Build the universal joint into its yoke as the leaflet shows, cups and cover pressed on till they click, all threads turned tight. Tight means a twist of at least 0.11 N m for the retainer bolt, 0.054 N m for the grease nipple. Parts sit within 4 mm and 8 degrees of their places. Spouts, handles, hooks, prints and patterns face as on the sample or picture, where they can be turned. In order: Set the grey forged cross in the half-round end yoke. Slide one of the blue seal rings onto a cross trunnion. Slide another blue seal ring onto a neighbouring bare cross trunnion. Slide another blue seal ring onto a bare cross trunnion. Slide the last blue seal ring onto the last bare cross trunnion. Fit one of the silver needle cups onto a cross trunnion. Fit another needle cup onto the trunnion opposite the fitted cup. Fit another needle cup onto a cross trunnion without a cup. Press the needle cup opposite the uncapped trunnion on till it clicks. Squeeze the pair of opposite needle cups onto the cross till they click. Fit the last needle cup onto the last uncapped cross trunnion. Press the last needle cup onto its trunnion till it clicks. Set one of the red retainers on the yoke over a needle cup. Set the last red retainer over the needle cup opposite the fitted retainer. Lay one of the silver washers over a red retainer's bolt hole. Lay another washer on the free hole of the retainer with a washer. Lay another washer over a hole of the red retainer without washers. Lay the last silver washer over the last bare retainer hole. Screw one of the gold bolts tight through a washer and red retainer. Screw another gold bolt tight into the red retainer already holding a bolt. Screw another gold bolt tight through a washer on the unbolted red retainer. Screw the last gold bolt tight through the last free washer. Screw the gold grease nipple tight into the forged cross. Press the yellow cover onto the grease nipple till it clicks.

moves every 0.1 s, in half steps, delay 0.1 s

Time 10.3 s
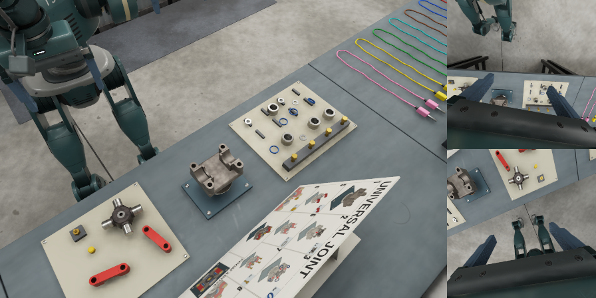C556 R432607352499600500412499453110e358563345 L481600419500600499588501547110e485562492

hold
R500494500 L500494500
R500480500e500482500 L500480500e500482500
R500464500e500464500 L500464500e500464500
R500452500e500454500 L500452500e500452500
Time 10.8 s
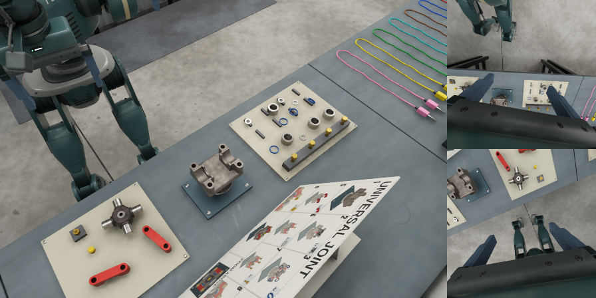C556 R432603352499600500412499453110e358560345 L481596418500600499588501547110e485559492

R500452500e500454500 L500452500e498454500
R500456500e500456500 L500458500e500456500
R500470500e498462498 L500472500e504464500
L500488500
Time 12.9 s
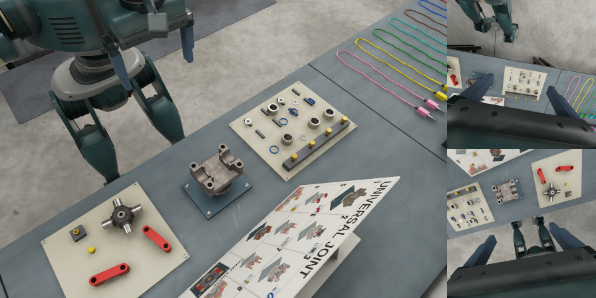C556 R482594355499600500419499441110e412550338 L521587427500600499581501559110e516549502

B517520513
B511514509
B505507505
hold
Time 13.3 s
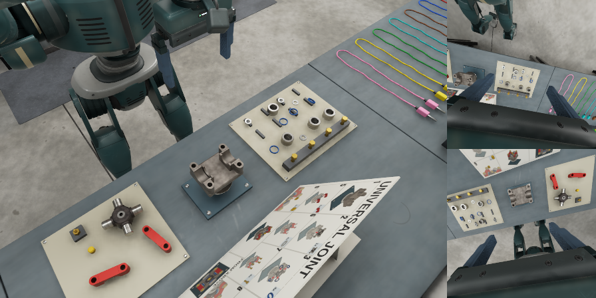C556 R495594356499600500421499438110e424550337 L532587431500600499579501562110e523549504

hold
hold
hold
hold
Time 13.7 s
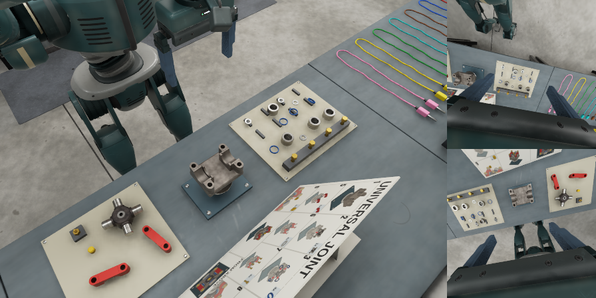C556 R495594357499600500422499438110e423550337 L531587431500600499578501562110e522549504

hold
hold
hold
L502502502500498500500
L506502504498494502500
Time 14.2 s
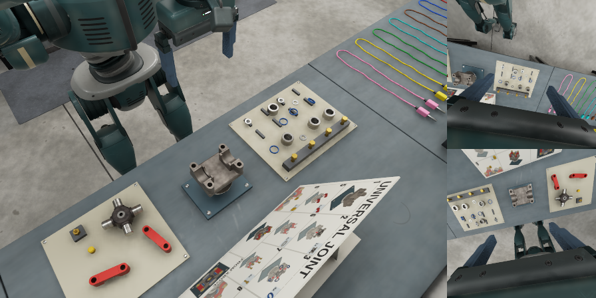C556 R495594357499600500422499438110e423550337 L531587431500600499578501562110e522549504

L512506507496488504500
L517508509492480503500
L521512513492474505500
L525518516490470507500
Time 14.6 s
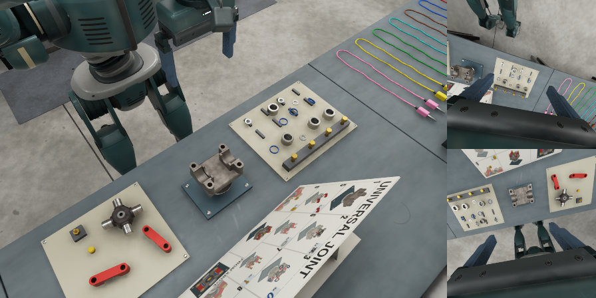C556 R495594357499600500422499438110e423550337 L534589432498600495571505570110e523552507

L529524514489466511500
L529530512489464513500
L529534510489462515500e519560523
L528540506489460517500e525570520
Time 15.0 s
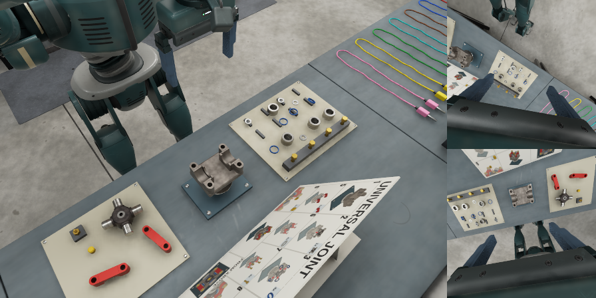C556 R495594357499600500422500438110e423550337 L541595436491598484547518586110e527565513

L526548498491458519500e527574514
L523554487493460522500e530574504
L517556477497462524500e537576492
L510556467499464524500e539572482
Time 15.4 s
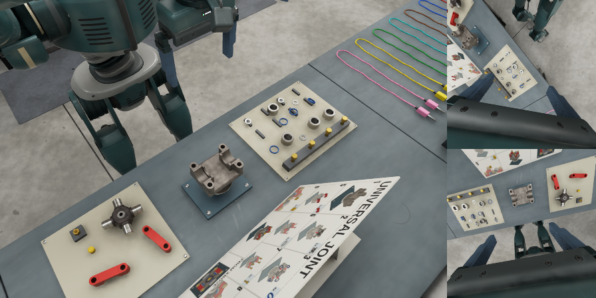C556 R495594357499600500422499438110e423550337 L546606434481595474517529594110e533580514

L503558458503466524500e542570473
L497558448505470522500e545564461
L492554439509474521500e545558449
Re502500500 L484550433511476517500e546546441
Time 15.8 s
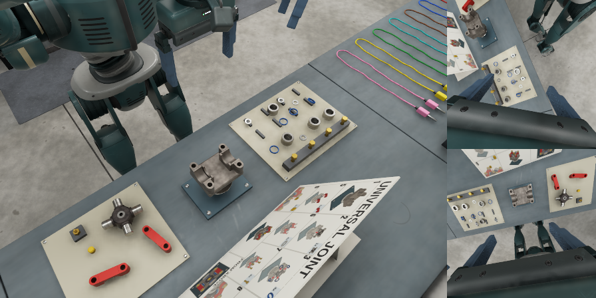C556 R495594357499600500422499438110e423550337 L545617423471592472491526596110e542594506

L478544431515478511500e544536433
Re500498500 L474538428518480505500e541522426
L470536430520482503500e539510424
L472530436518482497500e533496426
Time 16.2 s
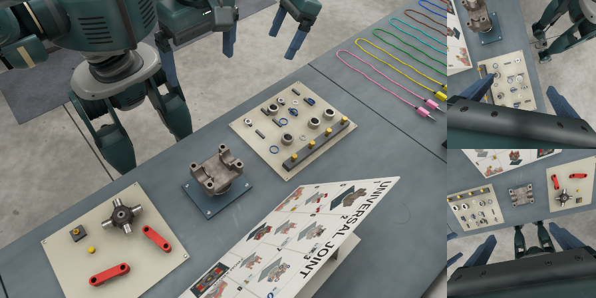C556 R495594357499600500422499438110e423550337 L541625411469592478477515596110e549599495

L472526442518484493500e527490426
Re500498502 L475522448519484489500e520480429
L479518455517484485500e514472431
L484514461515486481500e512470441
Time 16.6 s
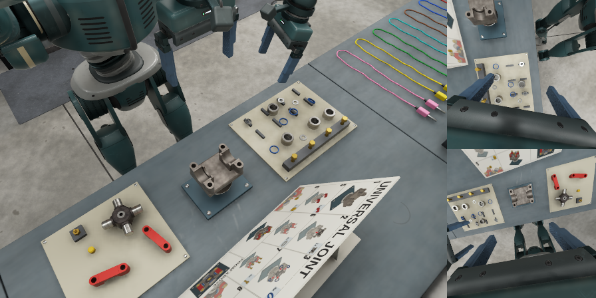C556 R495594357499600500422499438110e423550337 L535631397477597489465502594110e556595476

L490512467513486481500e507468446
L494510474511486483500e503464454
L497508480509488483500e500468462
L499504484509490483500e498468464
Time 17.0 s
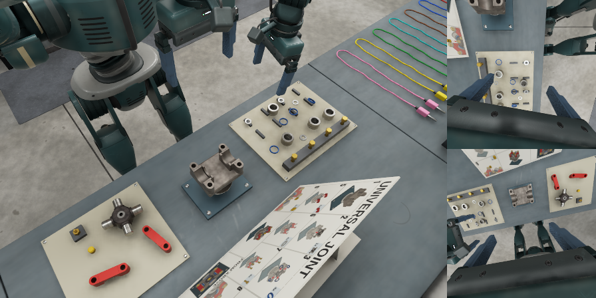C556 R495594357499600500422499438110e423550337 L534633391491600496456499590110e557588466

L501502488507492486500e498474472
L502500492505492490500e497480480
L502500494502494492500
hold
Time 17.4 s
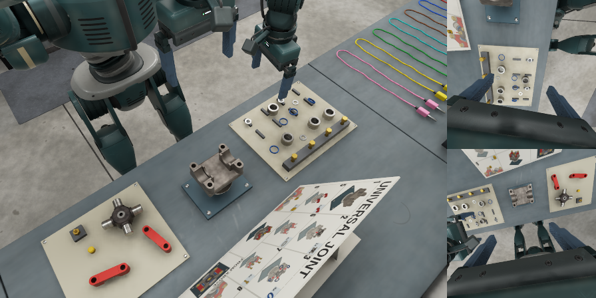C556 R495594357499600500422499438110e423550337 L534633389499600500451499587110e556584461

hold
hold
R500490500
R496486498500498500500
R479502485500486500500
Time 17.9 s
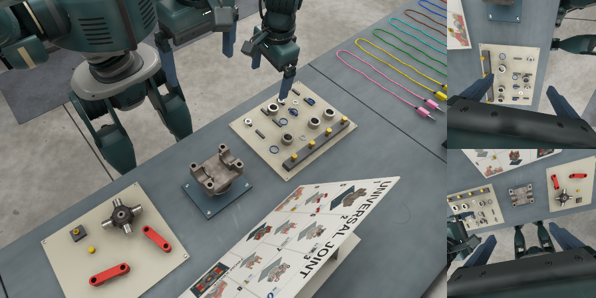C556 R495593357499600500422499438110e423549338 L534633389500600500451500587110e556584461

R458530467500474500500
R446558459500464500500
R445576456500458500500
R448586459500456500500
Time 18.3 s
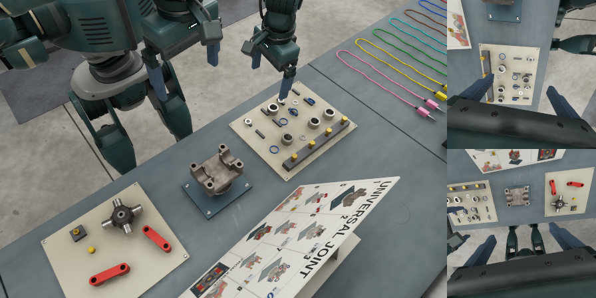C556 R486601350499600500435500424110e413556328 L534633389500600500451500587110e556584461

R448588461500456500500e447548455
R448590461500456500500e448546463
R450590461500456500500
R450590461500456500500
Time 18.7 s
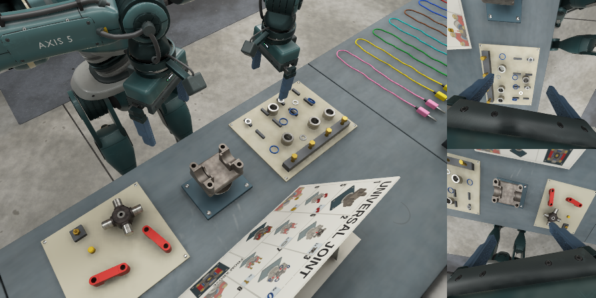C556 R476619342500600500463500407110e402566319 L534633389500600500451500587110e556584461

R450590463498456500500
R448590463498456500500
R450590463500456500500e449546485
R450590461500456502500
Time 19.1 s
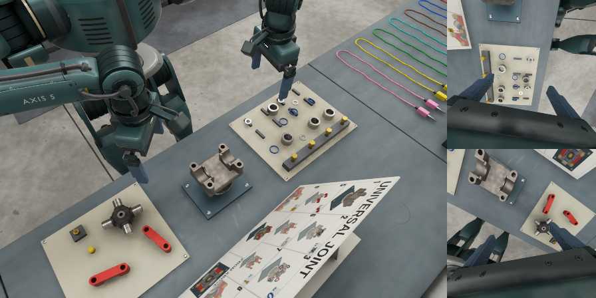C556 R465638334500600500494500400110e391578314 L534633389500600500451500587110e556584461

R448588459498456502500
R446588459498456500500
R446586459500458500500
R448578461500460500500
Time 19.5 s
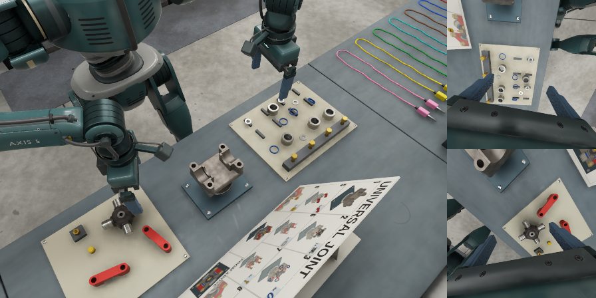C556 R455656326500600500526500403110e380588313 L534633389500600500451500587110e556584461

R450566463500464500500
R462544472498474500500
R473524480498484502500e478502505
R489510491500492500500 Le500498500
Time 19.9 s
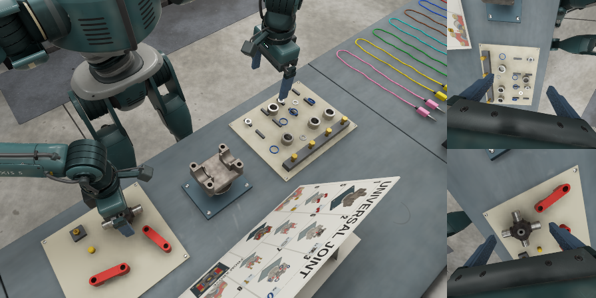C556 R446668319500600500546500411110e373592314 L534633389500600500451500587110e556584461

hold
R500500500500500500500
hold
hold
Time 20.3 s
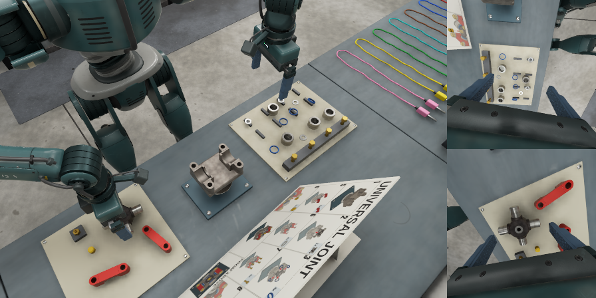C556 R445669318500600500549500413110e373591314 L534633389500600500451500587110e556584461

hold
L500500500
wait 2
R502512504
R501526508
R500534508
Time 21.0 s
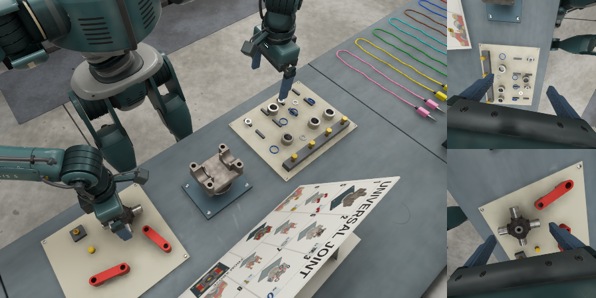C556 R445671319500600500548500413110e374592314 L534633389500600500451500587110e556584461

R500534504
R500532502
R500526502
R498514500
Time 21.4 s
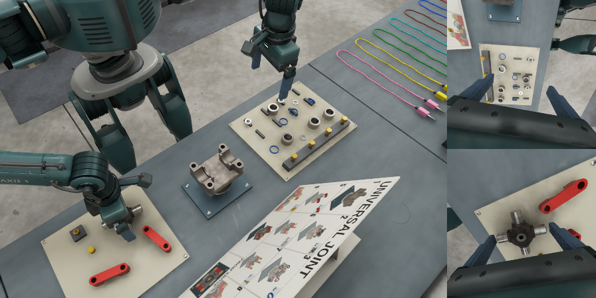C556 R445677320500600500549500413110e375595313 L534633389500600500451500587110e556584461

hold
R500500500
R500500500500500500480
hold
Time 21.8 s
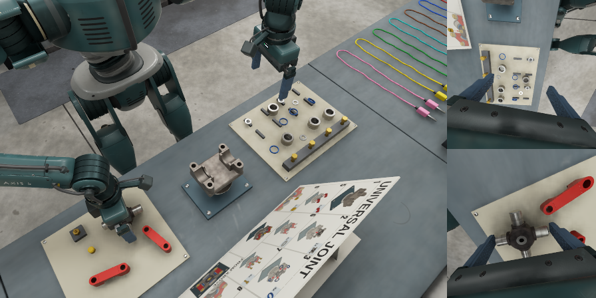C556 R445678320500600500548500413110e375595313 L534633389500600500451500587110e556584461

R500500500
hold
hold
R500500500500500500492
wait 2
R500488500 L500490500
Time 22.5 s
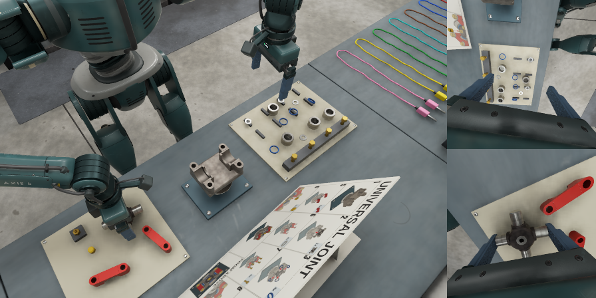C556 R445678320500600500549500413097e375595313 L534633389500600500451500587110e556584461

R500472500 L504484502498500500460
R502444500 L523492515496500506460
R506428502 L544512531491500511460
R531422514500496500500 L560536540487500515460
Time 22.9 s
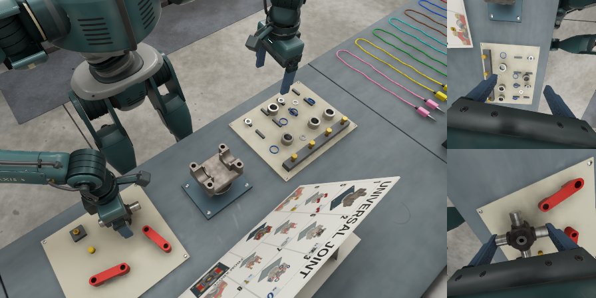C556 R445670320500600500548500413097e373592314 L538632392496600497451501587087e556585467

R561430524500494500500 L564554540485500517460
R582436531500494500500 L564564540487498519460
R588440536500494500500 L564568540487498519466
R590442538500492500500e592468502 L560568540485500519500
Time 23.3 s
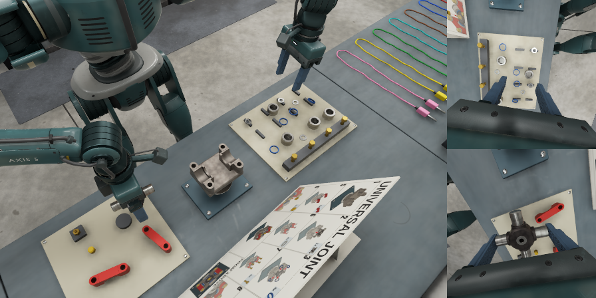C556 R459657325500600500552500415097e387587312 L552645400483598487450503586051e554593483

R590448538500492498500e592470508 L560568540485500517500
R592452538500492498500e589478512 L560568540485498517500
R594458538500494498500e593482518 L560568538485498519500
R596466540500494500500e595486524 L560566538485500519500
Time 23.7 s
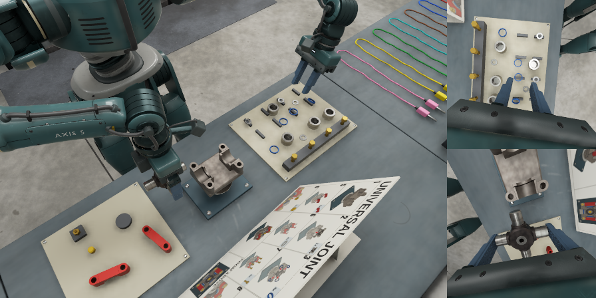C556 R476648332500600500557500418097e401583314 L563657408473593477449506586035e552597489

R598474540498494500500e594492530 L560566540487500517500
R590490538500492500500e590500534 L558558538487500515500
R578504533500494498500e578506533 L552548533489500513500
R555512521500496498500e553512523 L539532524491500509500
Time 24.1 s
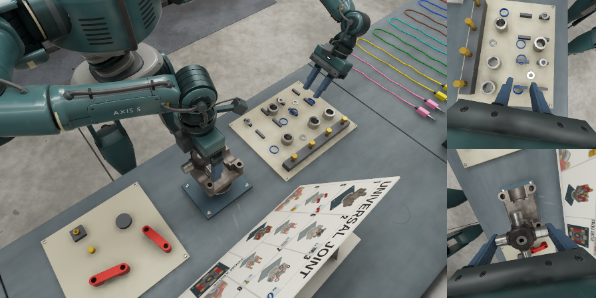C556 R497646341500600500561500421097e425582322 L576671417460586468448508585035e552601489

R533512512e533506516 L523518515496500506500
R512506503e516504507 L510508507498500502500
R502500500e506500502
hold
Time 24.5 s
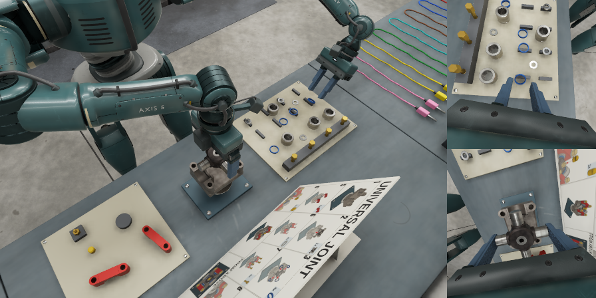C556 R501648343500600500561500421097e429583324 L580674419458584465447509585035e552602487

hold
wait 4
R500500500498498500500 L498506498
R498506500 L496514494
R498512502 L493520492
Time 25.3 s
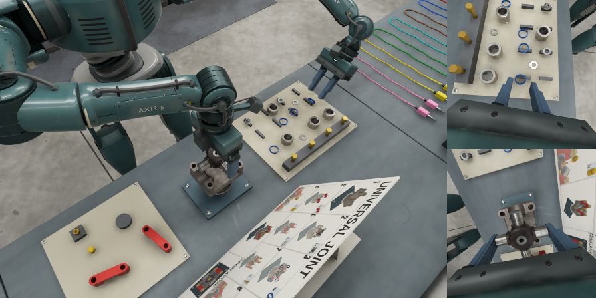C556 R501648343500600499562499421097e429583324 L579675418458584465447509585035e553603487

R498514500 L493522492500498500500
R500516500 L493520492
R500518500498500500500 L492514494
R500516500 L494508496
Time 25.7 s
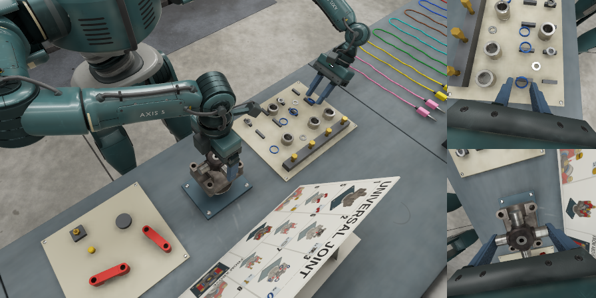C556 R501652343500600499562499421097e429586324 L578679416459584465447508584035e553604486

R500514502
R500506502
R500500500
hold
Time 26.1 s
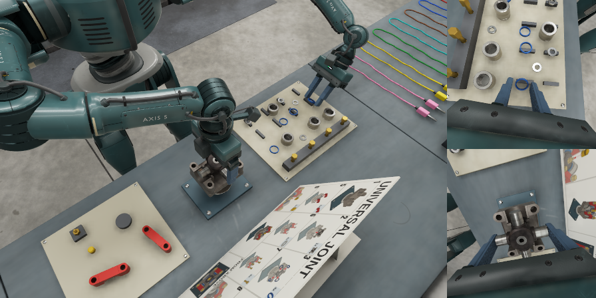C556 R501655343500600499562499422097e430587323 L578679416459584465447509584035e553604486

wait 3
R500500500
R500504500
R500508500
R500508502
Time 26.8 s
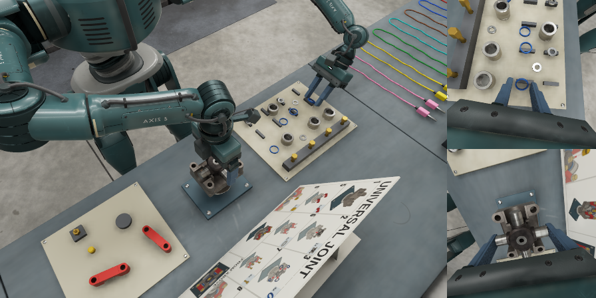C556 R501657343500600499562499422097e430588323 L578679416459584465447509584035e553604486

hold
R500496500 L500500500
hold
hold
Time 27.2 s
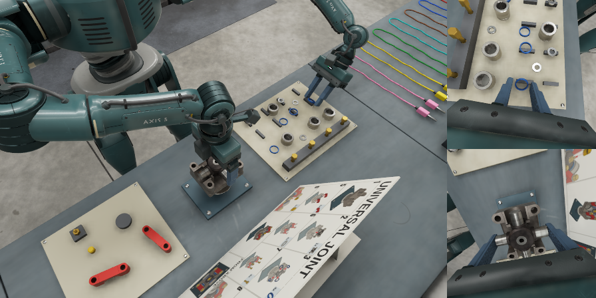C556 R501657343500600499562499422097e430588323 L577679416459584465447508584036e553604486

hold
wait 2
R500500500500500500513 L500500500500500500486
hold
hold
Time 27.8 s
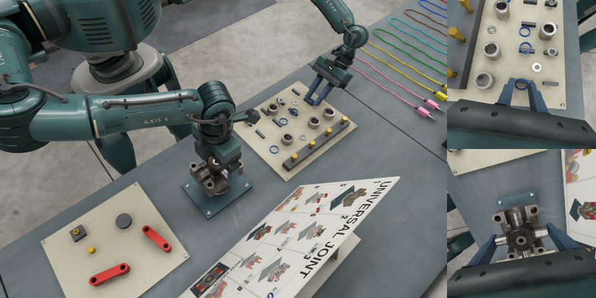C556 R501657343501600499562499422108e430588323 L577679416459584465447508584026e553604486

hold
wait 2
R498494500 L506490504
R498486500 L513476511
R500476500 L523456517
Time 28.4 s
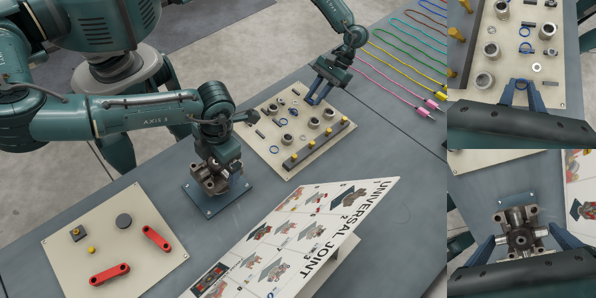C556 R501656343500600499562499422110e429587323 L578678417458584465447508584026e553603486

R502466502502500498460 L521444517502498500500
R504456506511500487460 L493442492507484508500
R505450512522500473460 L454448461513470517500
R505444518530500462460 L429450442517460521500
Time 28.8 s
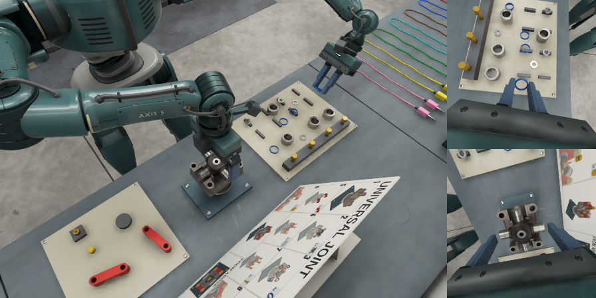C556 R502649344506600504562499421096e424586321 L579667417458584465440504580026e552601489

R504436524535500456460e424510467 L426450435519458523500
R506430528537500454460 L424452433521458523500
R506428526535500454463 L424454433520458525500
R504436526533498458500 L422454433520456525500
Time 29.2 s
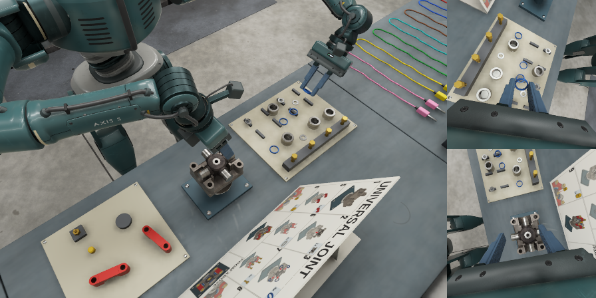C556 R503635349536589527562500421060e408589314 L563657403455581463421483559026e552599488

R503444524528498464500 L422454435520456525500e509486479
R503460520522500475500 L422456433522458525500e512484471
R501476514513500485500 L422456433522458525500e510486465
R500490508506500492500 L422458433522458525500e511490459
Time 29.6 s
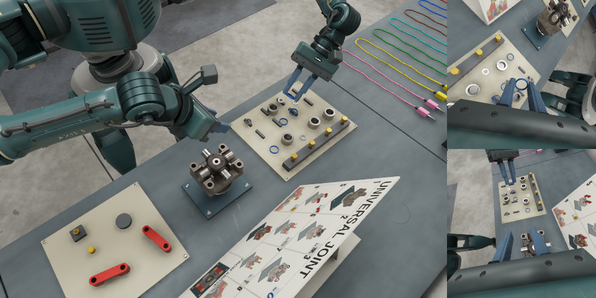C556 R503625354554573542562500421036e400594313 L547648389452578461413460529026e554597482

R500496502 L424460433522458525500e511486453
L422462433522460527500e509480446
L420462433522460527500e508476440
L420464433524460526500e506478436
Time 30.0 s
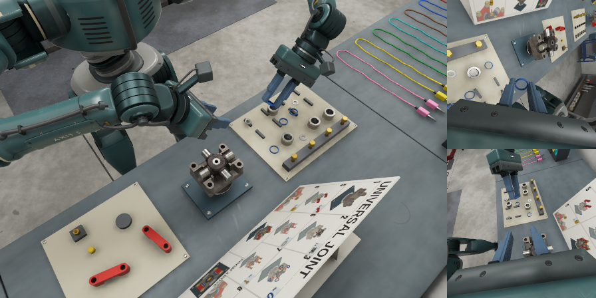C556 R503624354556571544562500421036e400596313 L531640375448575459418442496026e557593471

L422466433524460526500
L426472435522462525500
L433480442521468523500
L453488457515478517500
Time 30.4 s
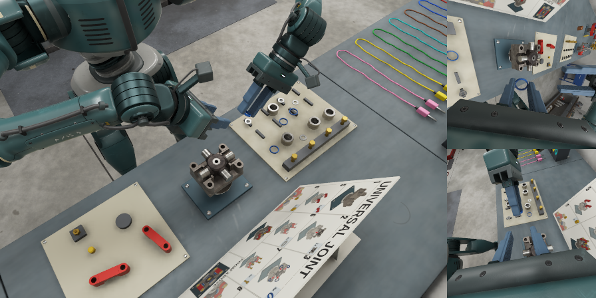C556 R503624354556571544562500421036e400595313 L515633361446573457436432466026e557588457

L470494474509484511500
L487498489
hold
hold
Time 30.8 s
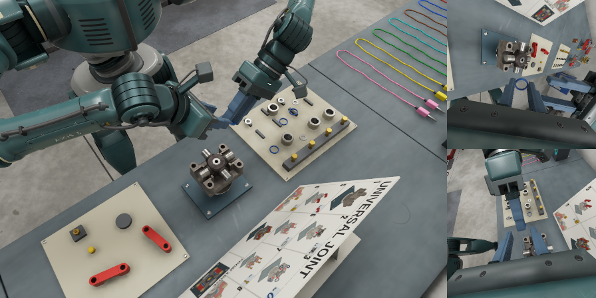C556 R503624354556571544562500421036e400595313 L509632356445571457444430456026e556587453

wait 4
R504506506
R509512511500498498500
R513518515
R517520515
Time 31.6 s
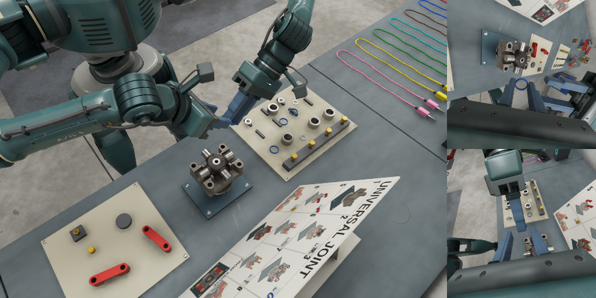C556 R505625356556570544562500422036e402596313 L509632356445571457444430456026e556587453

R517522515
R519524515
R517522513e516504503
R513516509e514500503
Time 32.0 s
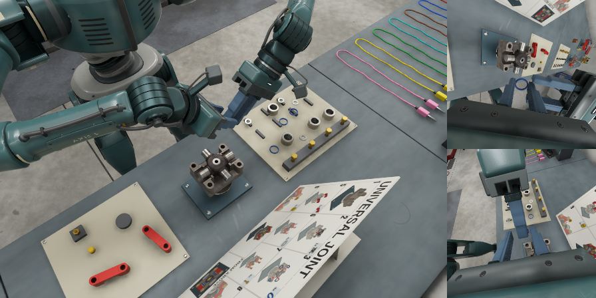C556 R508630359556570544562500422036e406598313 L509632356445571457444430456026e556587453

R508508504
R502504502
hold
hold
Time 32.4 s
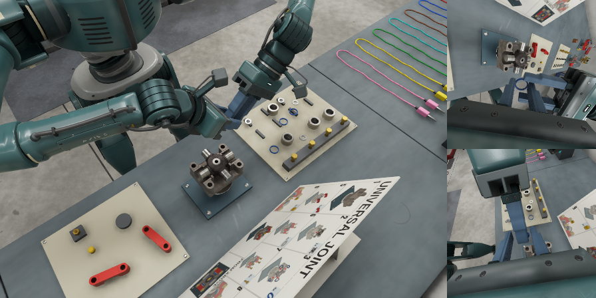C556 R509631360556570544562500422036e407598314 L509632356445571457444430456026e556587453

R500500500500500500486
hold
hold
hold
hold
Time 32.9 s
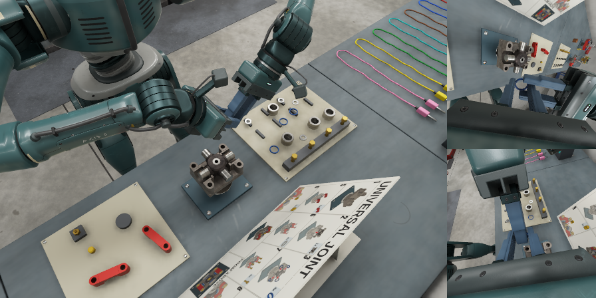C556 R510631360556570544562499422026e407598314 L509632357445571457444430456026e556587453

R498500502500500500496
hold
hold
L502500498500498500510
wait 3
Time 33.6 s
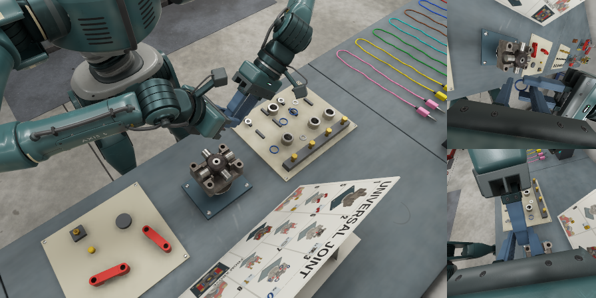C556 R509632360556570544562500422026e407598314 L509632356445571457444430456036e556587453

L504494502
L513482509
L529484524502500496500
L548500541509500489500
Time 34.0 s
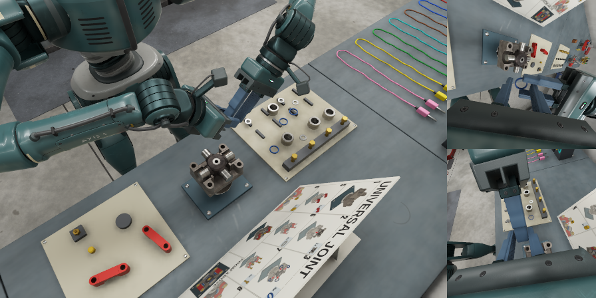C556 R509631360556570544562500422026e407598314 L512629359446572457443431455036e557586456

R498498498502504502500 L561524554515500481500
R496494494505510508500 L568544562517500477500
R491486487513524521500 L570558564520502475500
R485480481522540533500 L570564564520502475500
